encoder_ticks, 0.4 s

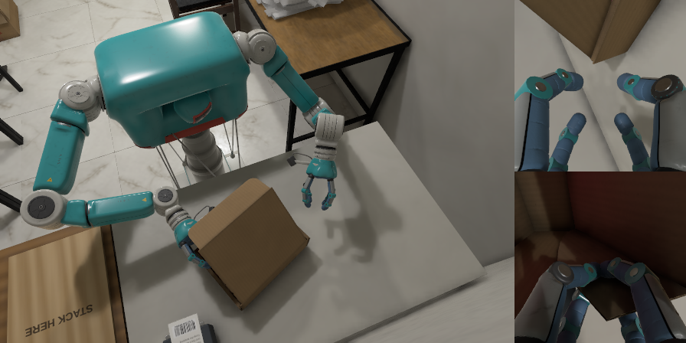R joints 72 47 -83 114 -17 -68 150, 587 -95 133, 96 27 -8, 25 -70 67, 2, tips 0 -6 122, 7 0 122, 0 9 121, -8 0 122. L joints 35 33 -1 116 49 -87 41, 550 238 136, 65 -43 -63, -75 -27 -60, 46, tips 0 30 123, 30 0 124, 0 -30 123, -30 0 123. Torso joints 354. Base. Camera 811 -25 944, -46 16 -88, 39 92 -3
2870,2579,1101,3345,1856,1280,3756,2,0,-6,122,7,0,122,0,9,121,-8,0,122,2448,2419,2037,3365,2606,1056,2513,46,0,30,123,30,0,124,0,-30,123,-30,0,123,354,0,0,2048

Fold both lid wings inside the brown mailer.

2870,2578,1102,3343,1856,1280,3757,0,2,8,112,-11,-3,110,7,-9,109,12,-3,109,2620,2453,2019,2992,2889,995,2172,47,0,30,123,30,0,123,0,-30,122,-30,0,124,354,0,0,2048
